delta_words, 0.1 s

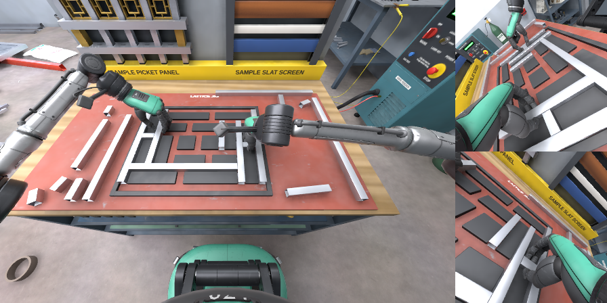R 70 396 294, 0 100 0, -4 0 100, 15, tips 15 32 124, 24 63 125, 6 62 125, -10 43 56, -22 42 51. L -239 397 363, 0 100 -5, -100 0 -1, 16, tips 15 -31 124, 23 -62 125, 6 -62 125, -10 -42 56, -22 -42 51. Base. Head 0 41. Camera 427, 0 83 56, 100 0 0

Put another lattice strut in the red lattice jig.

R down 1 close 15t501509498i500496499m500495498r500499500l500500500 L right 0 close 15t500492498i500504499m500505499r500500500l501501500 B500500500
